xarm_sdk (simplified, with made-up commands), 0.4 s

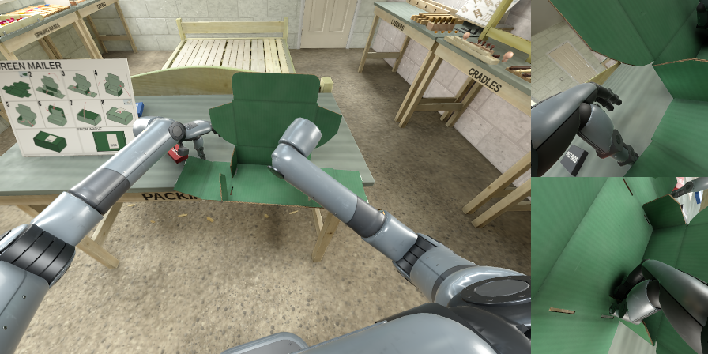R 553 -239 802, 10 -61 -78, 67 63 -40, 0, tips 17 34 124, 24 50 124, 6 47 121, -13 49 119. L 739 8 812, 19 -25 -95, -58 75 -32, 88, tips 16 5 124, 28 -100 124, 6 -100 125, -17 -100 121. Base. Head -15 48. Camera 123 -19 1304, 65 -17 -74, -26 -97 0
right.set_servo_cartesian([552.8, -238.7, 801.8, -152.8, 28.2, 146.8])
right.set_gripper_position(0)
right.move_thumb(17.3, 34.1, 124.3)
right.move_index(23.8, 50.5, 123.8)
right.move_middle(5.6, 47.2, 121.0)
right.move_ring(-12.8, 49.0, 119.0)
left.set_servo_cartesian([738.9, 7.8, 812.0, -161.5, -0.1, -142.0])
left.set_gripper_position(782)
left.move_thumb(16.3, 4.9, 123.8)
left.move_index(28.4, -99.8, 124.5)
left.move_middle(5.6, -100.1, 124.7)
left.move_ring(-17.4, -100.3, 121.0)
base.move(0.0, 0.0, 0.0)
head.move(-14.9, 48.1)

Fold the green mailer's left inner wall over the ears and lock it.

right.set_servo_cartesian([551.2, -241.9, 788.8, -150.4, 27.0, 147.6])
right.move_thumb(20.7, 67.3, 110.2)
right.move_index(22.9, 35.8, 117.1)
right.move_middle(5.6, 46.5, 120.7)
right.move_ring(-12.9, 48.7, 118.9)
left.set_servo_cartesian([708.8, 24.7, 808.0, -161.8, -0.2, -137.3])
left.set_gripper_position(809)
left.move_thumb(17.1, 8.2, 123.3)
left.move_index(28.6, -99.8, 124.4)
left.move_middle(5.6, -99.9, 124.7)
left.move_ring(-17.1, -100.3, 121.2)
